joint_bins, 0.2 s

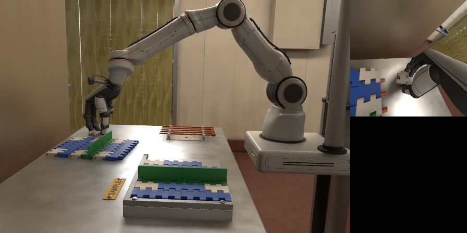R joints -7 34 87 -57 50 67, 769 1 21, -1 0 -100, 72 -69 0, 41, tips 21 33 176, 34 99 178, 9 91 177, -14 57 92, -30 56 84. Torso joints 452. Base. Camera 420 1213 315, 4 -98 -19, -100 -5 2

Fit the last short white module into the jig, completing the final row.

127 125 129 129 130 126 43 128 130 127 128 126 127 128 126 128 128 128 127 128 129 127 128 128 128 128
